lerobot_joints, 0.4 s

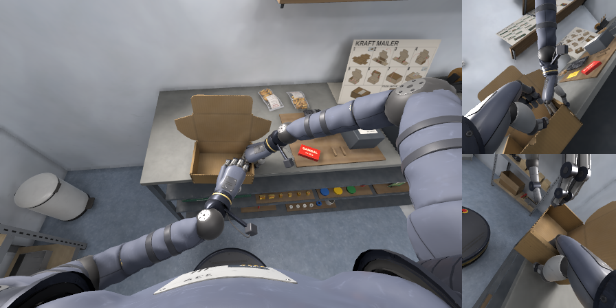R joints 87 29 -138 82 -19 25 83, 487 -117 841, 0 0 -100, -3 100 0, 3, tips 16 45 122, 20 63 125, 4 62 123, -12 61 121, -27 63 109. L joints 11 23 -69 119 -44 -54 59, 408 -55 945, 58 -21 -79, -68 40 -61, 29, tips 15 -25 125, 21 -69 125, 4 -69 125, -12 -70 122, -28 -72 109. Torso joints 801. Base. Head -4 56. Camera 121 -4 1500, 56 -4 -83, -6 -100 0
{"right_j1.pos": 86.7, "right_j2.pos": 28.6, "right_j3.pos": -137.7, "right_j4.pos": 82.0, "right_j5.pos": -19.3, "right_j6.pos": 24.6, "right_j7.pos": 83.4, "right_grip.pos": 3, "right_thumb_x.pos": 15.8, "right_thumb_y.pos": 44.5, "right_thumb_z.pos": 122.1, "right_index_x.pos": 20.3, "right_index_y.pos": 63.4, "right_index_z.pos": 124.8, "right_middle_x.pos": 4.0, "right_middle_y.pos": 62.4, "right_middle_z.pos": 122.9, "right_ring_x.pos": -11.9, "right_ring_y.pos": 61.0, "right_ring_z.pos": 121.0, "right_little_x.pos": -27.4, "right_little_y.pos": 62.9, "right_little_z.pos": 109.0, "left_j1.pos": 11.0, "left_j2.pos": 22.6, "left_j3.pos": -69.3, "left_j4.pos": 118.9, "left_j5.pos": -44.0, "left_j6.pos": -54.5, "left_j7.pos": 59.0, "left_grip.pos": 30, "left_thumb_x.pos": 15.1, "left_thumb_y.pos": -24.6, "left_thumb_z.pos": 124.7, "left_index_x.pos": 21.2, "left_index_y.pos": -68.9, "left_index_z.pos": 125.3, "left_middle_x.pos": 4.0, "left_middle_y.pos": -68.7, "left_middle_z.pos": 125.4, "left_ring_x.pos": -12.4, "left_ring_y.pos": -69.5, "left_ring_z.pos": 122.0, "left_little_x.pos": -27.6, "left_little_y.pos": -71.8, "left_little_z.pos": 109.4, "t1.pos": 800.7, "forward.pos": 0.0, "left.pos": 0.0, "turn_left.pos": 0.0, "pan.pos": -3.6, "tilt.pos": 56.1}

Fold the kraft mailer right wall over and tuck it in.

{"right_j1.pos": 86.7, "right_j2.pos": 28.4, "right_j3.pos": -137.8, "right_j4.pos": 81.9, "right_j5.pos": -19.3, "right_j6.pos": 24.4, "right_j7.pos": 83.5, "right_grip.pos": 0, "right_thumb_x.pos": 15.8, "right_thumb_y.pos": 67.6, "right_thumb_z.pos": 111.1, "right_index_x.pos": 20.1, "right_index_y.pos": 46.3, "right_index_z.pos": 118.2, "right_middle_x.pos": 5.0, "right_middle_y.pos": 53.4, "right_middle_z.pos": 118.9, "right_ring_x.pos": -11.9, "right_ring_y.pos": 56.0, "right_ring_z.pos": 119.0, "right_little_x.pos": -27.4, "right_little_y.pos": 61.9, "right_little_z.pos": 109.0, "left_j1.pos": 4.5, "left_j2.pos": 10.8, "left_j3.pos": -71.3, "left_j4.pos": 106.1, "left_j5.pos": -68.7, "left_j6.pos": -61.2, "left_j7.pos": 69.1, "left_grip.pos": 30, "left_thumb_x.pos": 15.2, "left_thumb_y.pos": -24.3, "left_thumb_z.pos": 124.8, "left_index_x.pos": 21.4, "left_index_y.pos": -68.4, "left_index_z.pos": 125.5, "left_middle_x.pos": 3.9, "left_middle_y.pos": -68.7, "left_middle_z.pos": 125.4, "left_ring_x.pos": -12.4, "left_ring_y.pos": -70.2, "left_ring_z.pos": 121.9, "left_little_x.pos": -27.9, "left_little_y.pos": -72.5, "left_little_z.pos": 109.6, "t1.pos": 801.1, "forward.pos": 0.0, "left.pos": 0.0, "turn_left.pos": 0.0, "pan.pos": -3.5, "tilt.pos": 56.0}
